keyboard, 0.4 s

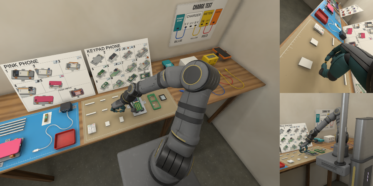R -127 654 376, -1 100 0, -100 -1 -1, 3, tips 15 28 90, 15 50 91, 6 37 56. Base. Camera 692, 0 78 62, 100 0 0

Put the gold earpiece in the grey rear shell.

> d46 w68 q10 x3 thumb 0 1 0 index 0 -1 0 middle 0 0 -1
